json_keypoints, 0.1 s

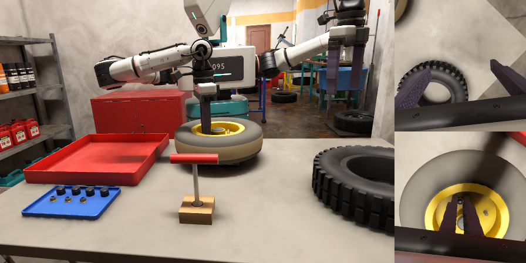R 399 -87 947, 0 0 -100, -100 -9 0, 12. L 462 316 1078, 0 1 -100, -53 85 0, 128. Base. Camera 1179 -169 1197, -95 6 -29, 8 99 -6
{"right": {"points": [398.6, -87.3, 1067.4, 414.8, -85.9, 947.4, 382.8, -88.9, 947.3]}, "left": {"points": [462.4, 315.5, 1197.8, 423.6, 379.2, 1078.1, 501.3, 253.2, 1077.4]}, "base": [0.0, 0.0, 0.000]}

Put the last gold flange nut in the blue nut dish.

{"right": {"points": [399.4, -87.0, 1067.2, 411.4, -79.3, 947.3, 387.7, -94.9, 947.2]}, "left": {"points": [462.7, 315.7, 1197.9, 423.8, 379.3, 1078.2, 501.5, 253.3, 1077.5]}, "base": [-0.1, 0.0, 0.001]}
